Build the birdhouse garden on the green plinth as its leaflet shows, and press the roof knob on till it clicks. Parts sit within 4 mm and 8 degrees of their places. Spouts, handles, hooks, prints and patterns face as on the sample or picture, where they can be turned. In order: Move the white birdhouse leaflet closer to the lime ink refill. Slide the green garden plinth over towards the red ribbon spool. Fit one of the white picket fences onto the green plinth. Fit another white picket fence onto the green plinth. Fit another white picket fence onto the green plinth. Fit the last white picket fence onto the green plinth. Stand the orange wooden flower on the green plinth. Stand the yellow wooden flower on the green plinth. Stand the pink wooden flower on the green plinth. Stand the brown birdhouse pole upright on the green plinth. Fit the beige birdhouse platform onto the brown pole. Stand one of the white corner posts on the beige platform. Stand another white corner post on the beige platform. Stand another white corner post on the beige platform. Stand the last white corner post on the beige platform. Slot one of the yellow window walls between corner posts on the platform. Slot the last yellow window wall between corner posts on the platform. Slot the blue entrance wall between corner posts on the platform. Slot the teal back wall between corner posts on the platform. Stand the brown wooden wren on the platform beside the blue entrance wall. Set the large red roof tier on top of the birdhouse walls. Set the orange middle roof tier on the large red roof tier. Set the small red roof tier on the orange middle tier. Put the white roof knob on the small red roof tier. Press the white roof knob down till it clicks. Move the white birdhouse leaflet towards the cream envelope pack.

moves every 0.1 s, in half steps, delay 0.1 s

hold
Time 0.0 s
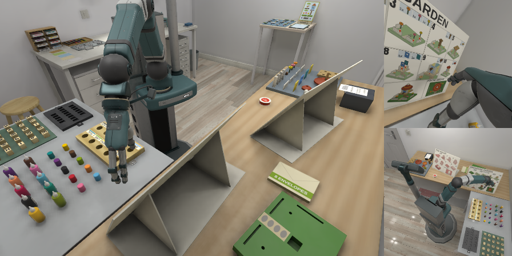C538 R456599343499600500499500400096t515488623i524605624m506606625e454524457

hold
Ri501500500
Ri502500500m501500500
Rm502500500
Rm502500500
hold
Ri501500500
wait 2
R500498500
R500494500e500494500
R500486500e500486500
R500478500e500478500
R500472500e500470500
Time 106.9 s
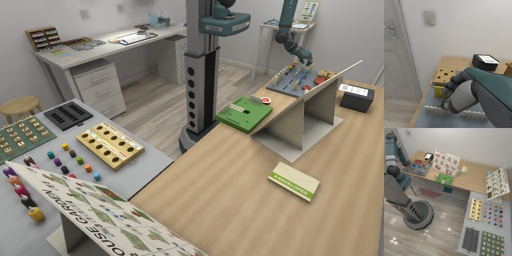C538 R676618565549579537561500421014t515532625i524561626m507562626e622492568

R501510515502498499500
R501506508
hold
hold
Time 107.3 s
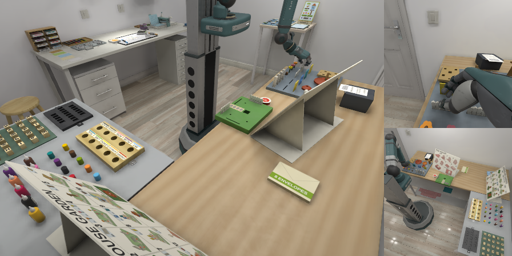C538 R676620567549578539562500421014t515532625i524561626m507562626e623493569

hold
R500500500
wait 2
R500518500
R500536500
R500540500
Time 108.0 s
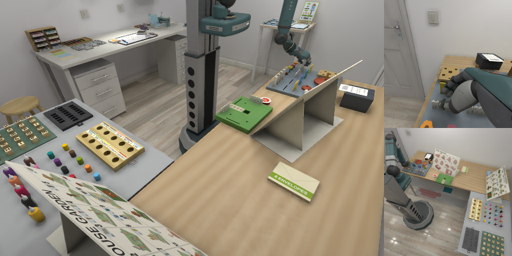C538 R676623567549578539562500421014t515532625i524561626m507562626e625497569

R501532497
R499518498
hold
hold
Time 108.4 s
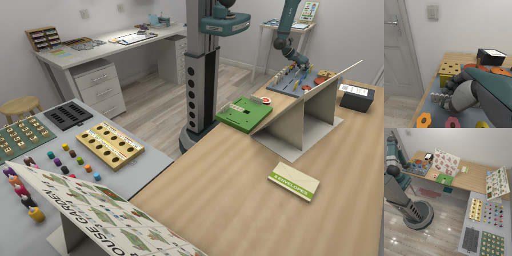C538 R676628567549578539562500421014t515532625i524561626m507562626e627501568

Rt500507500i500494500m500494500
hold
Rt500507500i500494500m500494500
Rt500506499i500493499m500494499
Rt501503499i500498499m500498499
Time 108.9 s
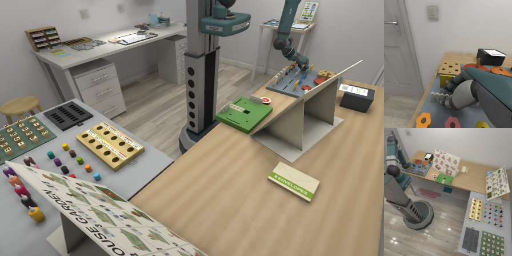C538 R676628567549578539562500421003t515538625i524555626m507556626e626501568

Rt501506498i499498499m499497498
hold
Rt501507498i499497499m499495498
hold
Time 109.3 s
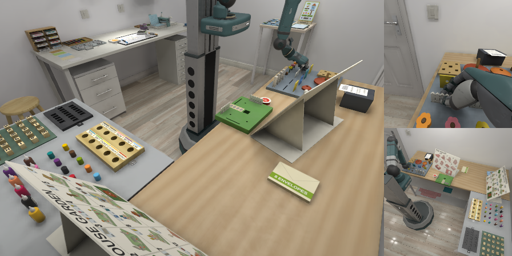C538 R676628567549578539562500421001t515539625i523554625m506556626e627501568

hold
R500486500
R500474500
R500472500
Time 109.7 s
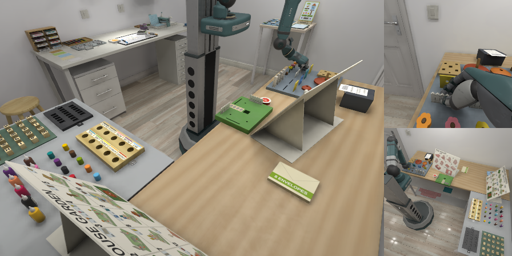C538 R676626567549578539562500421000t515539625i523553625m506555626e626499569

R498480501
R500486500
R500492500
hold
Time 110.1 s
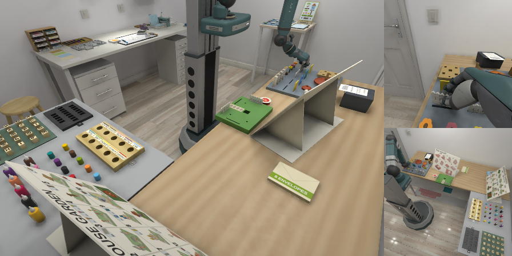C538 R676622567549578539562500421000t515539625i524554625m506554625e624495569

hold
hold
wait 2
R494482494
R486464484500504500500
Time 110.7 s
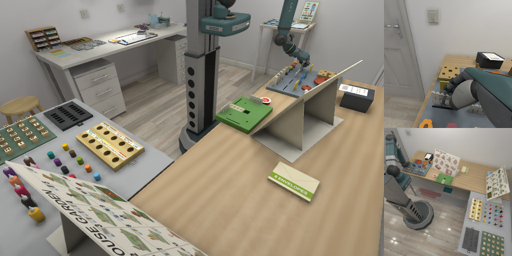C538 R676621567549578539562500421000t515539625i524554625m506554625e624494569

R467460461500510500500t500507498m500497499
R447464442500516500500
R432470429500520500500
R423472423499524498500
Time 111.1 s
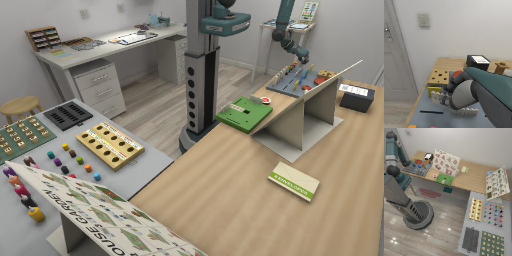C538 R666613556553578533553500415000t515539625i523554625m506555626e617486562

R421476422499526498500
R422478420500528500500
R425480415500528500500
R426484412499530498500
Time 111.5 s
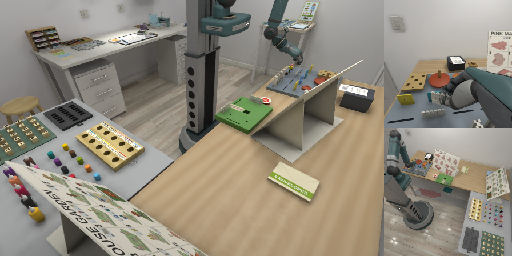C538 R650608539559577522536500407000t515539625i523554625m506555626e609481551

R426488412499530498500
R427492409500532500500
R425496410500532500500
R423498411500532500500
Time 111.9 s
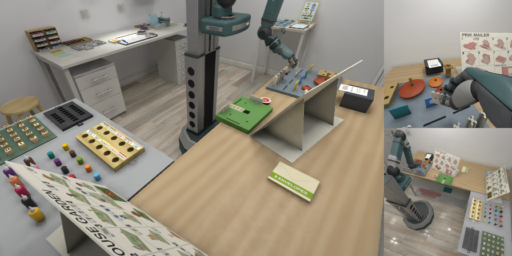C538 R635606520564577509514500401000t515539625i523554625m506555626e599480539

R420502414497530499500
R417504417497530499500
R413506423500532500500
R412506426500532500500
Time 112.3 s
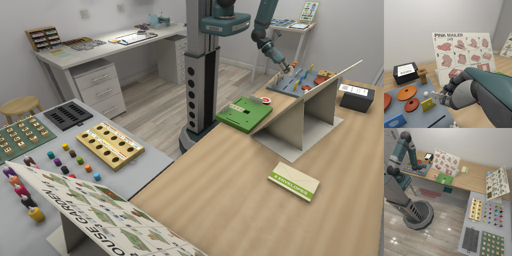C538 R618607503565576494491499400000t515539625i523554625m506555626e589481529

R410508426498530501500
R410508426498530501500
R411508424499530498500
R412508421499530498500
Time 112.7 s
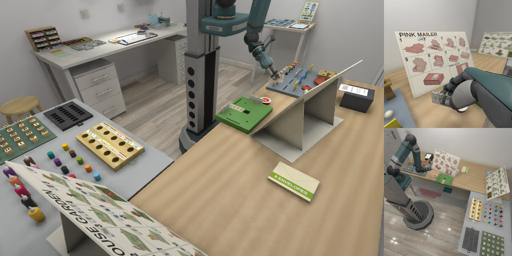C538 R600608487562575479470499405000t515539625i523554625m506555626e576483520

R414510420498528501500
R416510420498526501500t499507498i500498500
R414510420498524501500
R414510420498524501500
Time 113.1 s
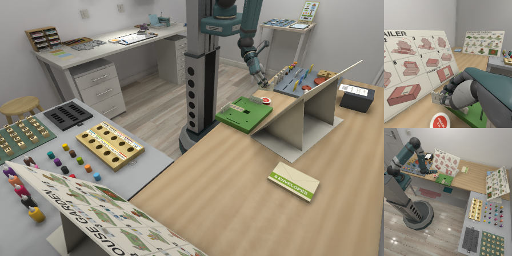C538 R583610470558575467452498412000t514539625i524554626m506555626e564485514

R415512422500522500500
R415512422500522500500
R415514422498520501500
R415514422498520501500
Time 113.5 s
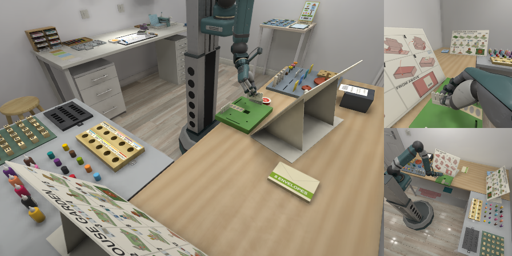C538 R566613453552575458439498421000t514539625i524554626m506555626e553489511

R413514423498518501500
R416514426500518500500
R421516435500516500500
R432518448498512501500
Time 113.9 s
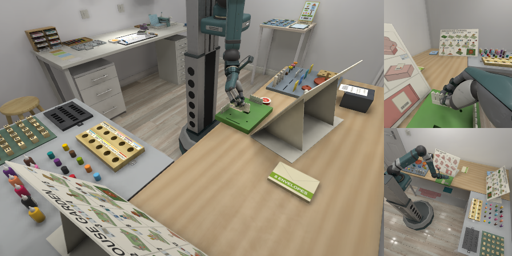C538 R549616437547574452430498429000t514539625i524554626m506555626e544495508

R454522468498508501500
R475522484
R487516494500502500500
R493510498
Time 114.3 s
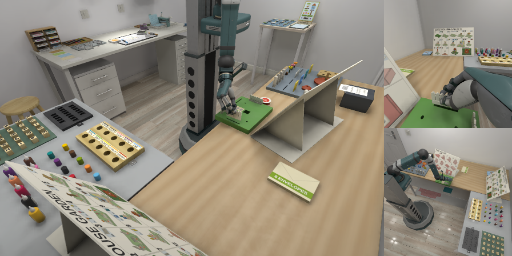C538 R542621432545574450427498431000t514539625i524554626m506555626e540500506

R496502499
Ri499497498
hold
R500500500
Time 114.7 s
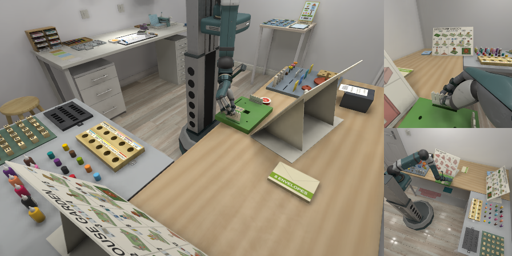C538 R542621432545574450427498432000t514539625i524554625m506555626e540501506

hold
hold
R504504501499502498500
R507508502499502496500
R504510501497502497500
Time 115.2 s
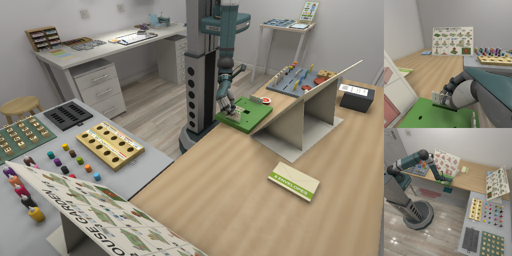C538 R542621432545573449427499432000t514539625i524554625m506555626e540501505

R502510499
hold
R497502499
R497500497
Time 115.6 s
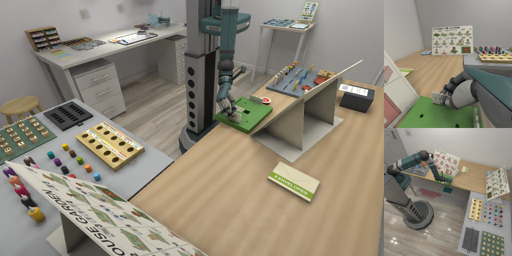C538 R543623432546572448426498432000t514539625i524554625m506555626e540503505

hold
R498502501
R499502503
R499504503
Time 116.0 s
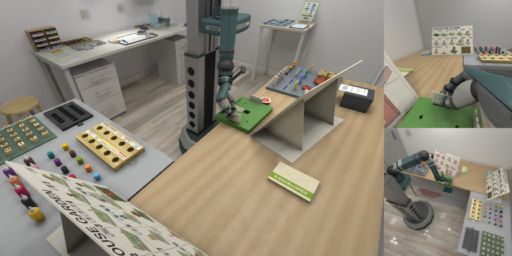C538 R542623432546572448426498433000t514539625i524554625m506555626e540503505

R499508503
R498508501
R500508500
R502506499
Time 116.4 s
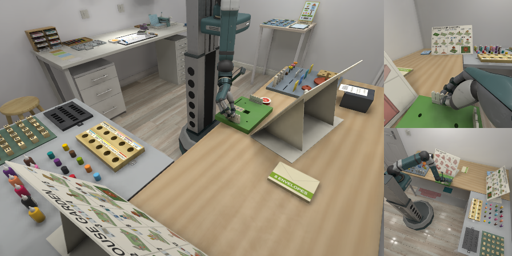C538 R542625432545572448426498433000t514539625i524554625m506555626e540505504

R502506499
R501506497
R501508497
hold
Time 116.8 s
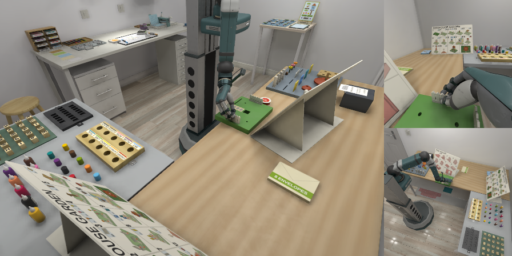C538 R542626432546572448426498433000t514539625i524554625m506555626e540506504

R500504500
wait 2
R500500500t500503499i500499500m500498499
R502498499t501500500i500499500m500499500
Rt500498500i500502500m500502500
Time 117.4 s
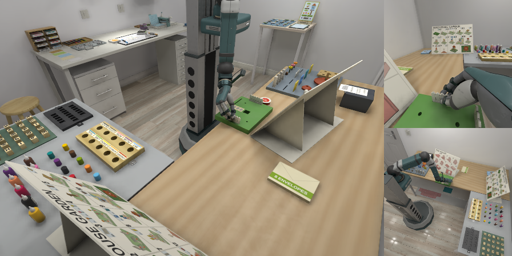C538 R542626431546572448426498433001t514539625i524555625m506555626e540506504

Rt500496500i500504500m500505500
Rt500493500i500508500m500507500
Ri500505500m500505500
Rt501497500
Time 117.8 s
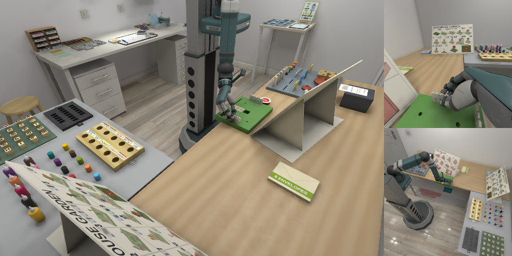C538 R543626431546572448426498432011t514534625i524560625m506560626e540506504

hold
R500496500
R500482500
R500466500
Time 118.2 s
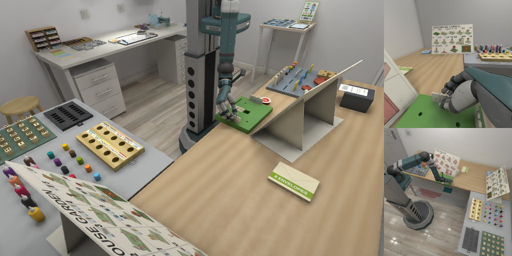C538 R543625431546572448426498433014t515532625i524561625m506562626e540505504

R505454502503496503500
R512452504505492509500m500500499
R521460505509486514500
R530472506513480519500
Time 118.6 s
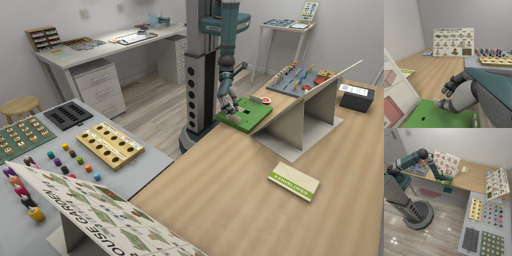C538 R544616432545575452429497430014t515532625i524561625m506561625e542495508

R534480507514476522500
R535484509514474522500
R533488509514474522500
R533488509513472523500
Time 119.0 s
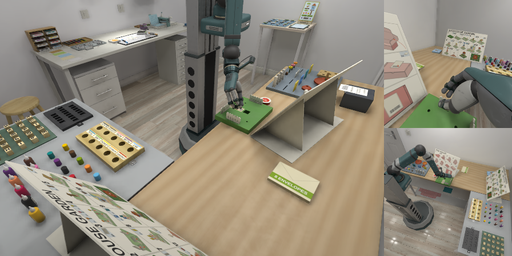C538 R550613434539586468443495418014t515532625i524561625m506561625e545489511

R535488509512472521500
R533488509514472521500
R531490508514472521500
R531490508511472519500
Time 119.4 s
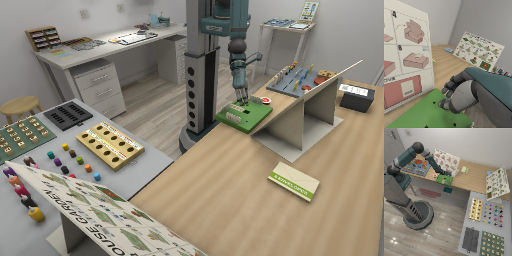C538 R557611437529594483462495408014t515532625i524561625m506561625e549484513

R528492507511474517500
R524492506509478514500
R519494506508484510500
R512498504505488507500
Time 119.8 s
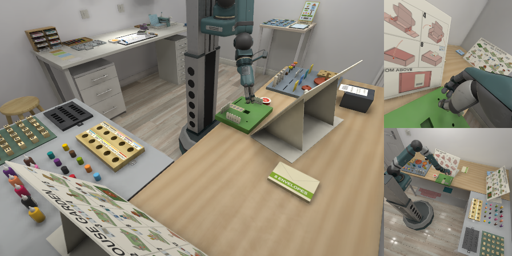C538 R561609439520598495479499402014t515532625i524561625m506561625e552482515

R507500502
hold
hold
hold
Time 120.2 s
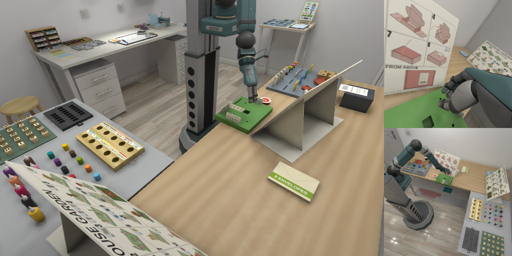C538 R563609439517598497483500401014t515532625i524561625m506561625e552482515

B500500502
B498500508
B496500518
B495500528
R501498502 B494500537
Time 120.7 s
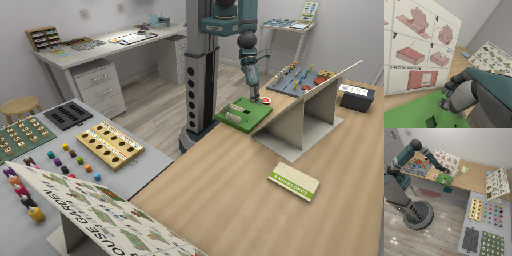C538 R567609441518598497486500401014t515532625i524561625m506561625e555482517

B492500546
B490500553
R500498502 B489499560
B488499566
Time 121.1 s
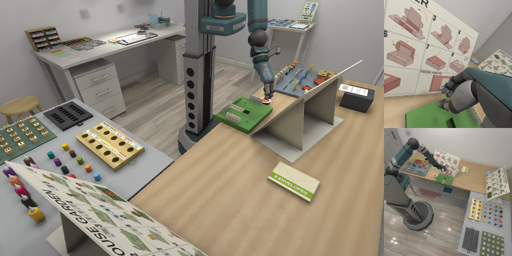C538 R586609449518598500500500400014t515532625i524561625m506561625e563482523

R502500500 B487499572
B486499575
R500500500 B485499579
B485499582
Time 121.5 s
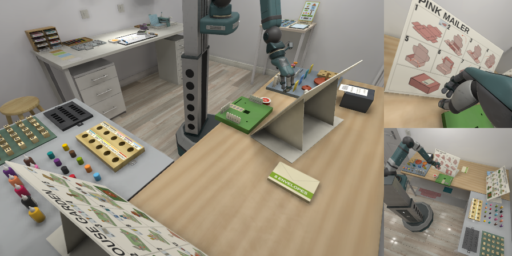C538 R611609466518598504522500402014t515532625i524561625m506561625e574482534

B485499583
B485499583
B485499582
B485499580
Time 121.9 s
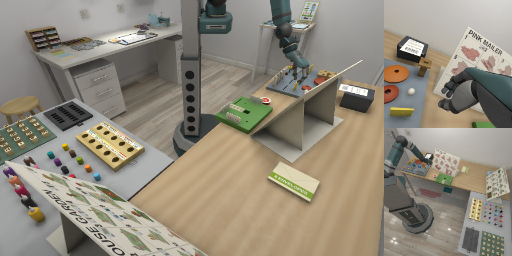C538 R635609492516598508545500411014t515532625i524561625m506561625e582482548

B486499576
B487499571
B488499566
B489499559
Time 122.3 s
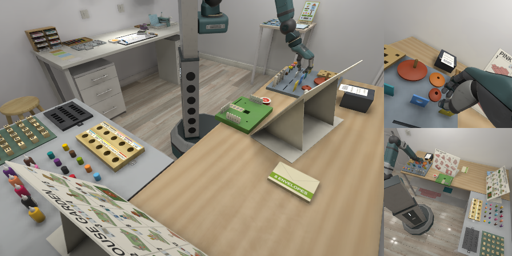C538 R650609519514598511563500423014t515532625i524561625m506561625e586482562

R500500500 B491499552
B492499544
B494499536
R500500500 B495499527
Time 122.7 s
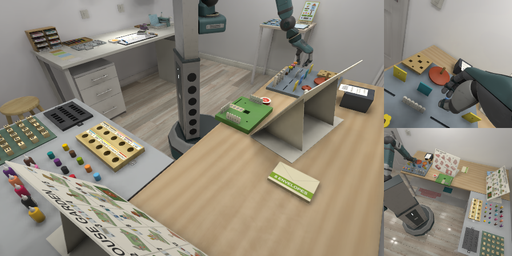C538 R657609539512598513574500433014t515532625i524561625m506561625e587482571

B497499517
R500500497 B499499507
hold
hold
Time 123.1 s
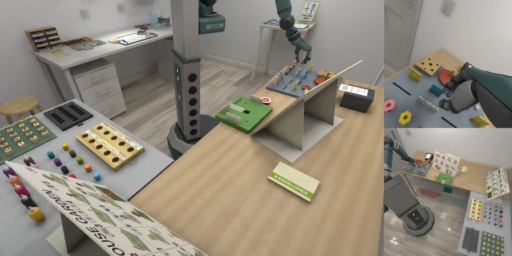C538 R658609544512598513577500436014t515532625i524561625m506561625e587482573

hold
hold
hold
B500500500 E499500
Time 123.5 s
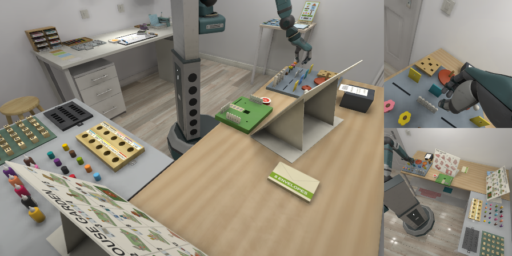C538 R658609544512598513577500436014t515532625i524561625m506561625e587482573

E488499
E466499
E436497
E405496
E377495
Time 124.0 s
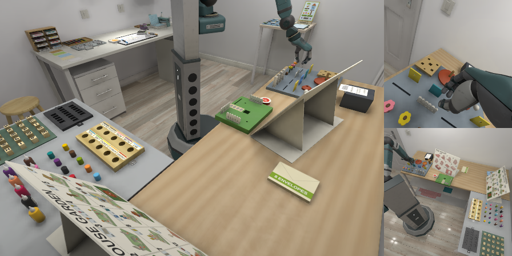C538 R658609544512598513577500436014t515532625i524561625m506561625e587482573

E355494
E340493
E334493
E337493
